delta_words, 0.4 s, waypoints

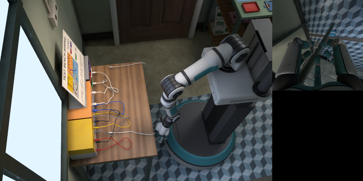R 125 1765 630, -41 86 -31, 65 4 -76, 42, tips 0 -29 147, 28 -9 146, 17 23 147, -17 23 147, -28 -9 147. Base. Camera 2360, 0 87 50, 100 0 0

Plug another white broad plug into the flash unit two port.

R left 5 down 7 near 3 tipnear 2 ccw 6 tipright 1 close 19t500510496i487504494m491488494r509488494l514505494 B500500500
